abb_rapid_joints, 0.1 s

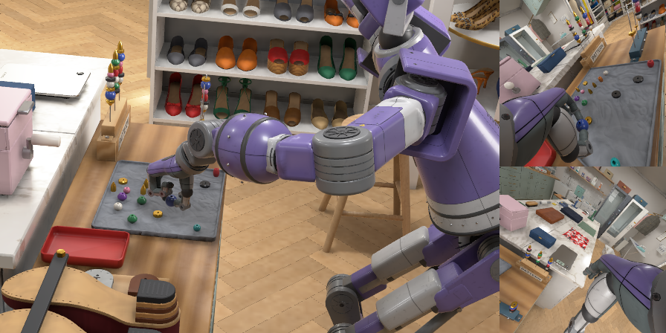R joints 151 57 -68 86 -96 104 -153, 517 -323 421, 0 0 -100, 100 0 0, 96, tips 15 -12 123, 21 106 124, 4 106 125, -13 107 122. L joints 129 68 -110 112 78 -38 14, 526 221 46, 2 -2 -100, -82 58 -3, 9, tips 18 -29 106, 18 -63 108, 7 -44 68, -10 -40 60. Torso joints 337. Base. Camera 343 1640 879, 2 -89 -46, -99 -7 9
T_ROB_R: MoveAbsJ [151.2,57.3,-68.1,86.0,-95.7,104.4,-152.8], vmax, fine, tool0;
T_ROB_R: g_MoveTo 96.0;
T_ROB_R: Set_thumb [15.0,-12.0,123.1];
T_ROB_R: Set_index [21.1,105.6,124.2];
T_ROB_R: Set_middle [3.9,106.3,125.3];
T_ROB_R: Set_ring [-12.5,106.7,121.6];
T_ROB_L: MoveAbsJ [129.3,67.9,-110.1,112.2,78.2,-38.4,14.2], vmax, fine, tool0;
T_ROB_L: g_MoveTo 9.1;
T_ROB_L: Set_thumb [17.6,-29.3,106.4];
T_ROB_L: Set_index [18.1,-63.2,108.2];
T_ROB_L: Set_middle [6.6,-43.7,68.3];
T_ROB_L: Set_ring [-9.9,-40.5,60.3];
Set_torso [337.4];
Set_base [0.0,0.0,0.0];

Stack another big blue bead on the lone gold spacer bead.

T_ROB_R: MoveAbsJ [150.1,58.0,-68.3,87.1,-95.7,103.6,-152.5], vmax, fine, tool0;
T_ROB_L: MoveAbsJ [129.5,63.3,-107.7,115.1,74.2,-41.9,22.8], vmax, fine, tool0;
T_ROB_L: g_MoveTo 0.0;
T_ROB_L: Set_thumb [18.0,-31.4,105.4];
T_ROB_L: Set_index [18.8,-58.7,106.5];
T_ROB_L: Set_middle [6.6,-43.7,65.3];
T_ROB_L: Set_ring [-9.9,-41.5,58.3];
Set_torso [344.5];
Set_base [0.0,0.2,0.0];
